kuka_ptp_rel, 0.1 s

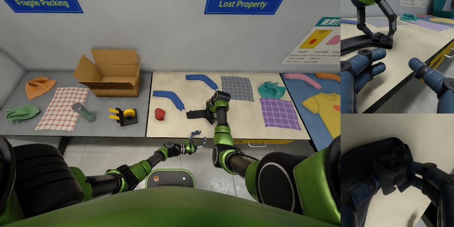R joints 9 13 75 13 -74 137, 529 -302 830, -30 -19 -93, -79 -50 36, 32, tips 0 -25 145, 12 24 146, -12 24 146. L joints -46 0 56 117 -51 -40, 384 -208 849, 65 -75 -9, -75 -66 0, 32, tips 0 25 145, 12 -24 146, -12 -24 147. Torso joints 725. Base. Head 0 62. Camera 98 -1 1712, 47 0 -88, 0 -100 0

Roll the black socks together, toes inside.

R: PTP_REL {A1 1.19, A2 -1.44, A3 1.54, A4 3.55, A5 2.10, A6 -2.28}
R: GRIP(32.9)
L: GRIP(32.3)
